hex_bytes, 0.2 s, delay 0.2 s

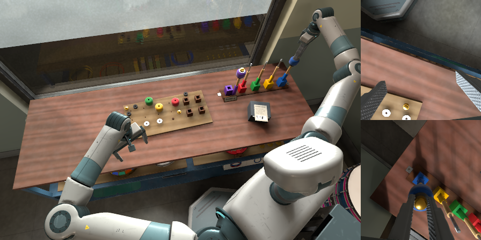R 685 905 943, 0 100 0, -76 1 -65, 22. L -230 924 363, 0 100 0, -77 0 -63, 128. Base. Camera 1176, -1 87 49, 100 1 0

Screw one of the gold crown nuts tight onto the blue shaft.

8007FF8007E57FF80FB54800800800800800800000800800800
